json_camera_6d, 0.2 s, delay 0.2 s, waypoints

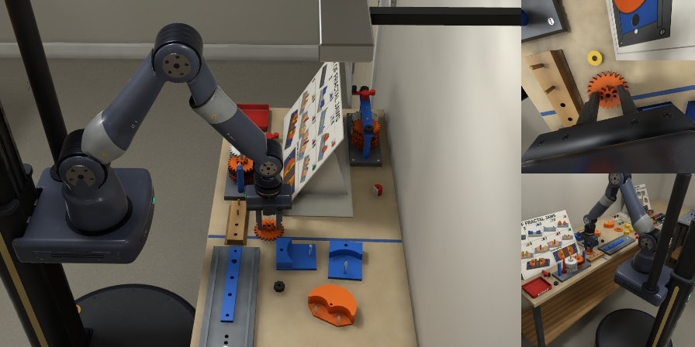R 22 129 1656, 2 74 67, 100 -4 1, 36. Base. Camera 2022, -2 -75 -67
{"arm": {"position": [0.022, 0.129, 1.656], "rotation": [-0.028, -0.669, 0.742, 0.999, -0.036, 0.006], "gripper": 0.036}, "base": [0.000, 0.000, 0.000]}

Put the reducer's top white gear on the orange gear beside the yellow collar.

{"arm": {"position": [0.022, 0.123, 1.651], "rotation": [-0.028, -0.670, 0.742, 0.999, -0.038, 0.003], "gripper": 0.042}, "base": [0.000, 0.000, 0.000]}
